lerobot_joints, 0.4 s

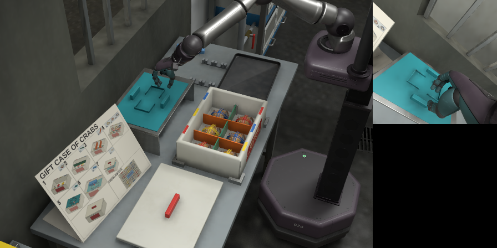R joints -22 68 43 54 99 -56 -104, 653 418 227, 0 0 -100, 100 0 0, 26, tips 15 27 124, 24 68 125, 6 69 125, -9 40 65, -21 39 59. Torso joints 825. Base. Camera -12 1779 1429, 28 -67 -69, -92 -39 0
{"j1.pos": -21.8, "j2.pos": 68.1, "j3.pos": 43.4, "j4.pos": 54.2, "j5.pos": 99.3, "j6.pos": -55.5, "j7.pos": -103.8, "grip.pos": 28, "thumb_x.pos": 15.3, "thumb_y.pos": 27.2, "thumb_z.pos": 123.7, "index_x.pos": 23.6, "index_y.pos": 68.1, "index_z.pos": 125.0, "middle_x.pos": 6.2, "middle_y.pos": 69.3, "middle_z.pos": 124.7, "ring_x.pos": -9.4, "ring_y.pos": 40.3, "ring_z.pos": 65.0, "little_x.pos": -21.1, "little_y.pos": 39.0, "little_z.pos": 59.0, "t1.pos": 825.0, "forward.pos": 0.0, "left.pos": 0.0, "turn_left.pos": 0.0}

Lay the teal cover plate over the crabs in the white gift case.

{"j1.pos": -22.1, "j2.pos": 68.9, "j3.pos": 42.8, "j4.pos": 54.6, "j5.pos": 98.5, "j6.pos": -54.8, "j7.pos": -102.5, "grip.pos": 28, "thumb_x.pos": 14.7, "thumb_y.pos": 26.2, "thumb_z.pos": 124.0, "index_x.pos": 23.7, "index_y.pos": 67.6, "index_z.pos": 124.8, "middle_x.pos": 6.2, "middle_y.pos": 68.3, "middle_z.pos": 125.7, "ring_x.pos": -10.0, "ring_y.pos": 40.3, "ring_z.pos": 65.8, "little_x.pos": -21.5, "little_y.pos": 39.1, "little_z.pos": 59.7, "t1.pos": 825.0, "forward.pos": 0.0, "left.pos": 0.2, "turn_left.pos": 0.0}
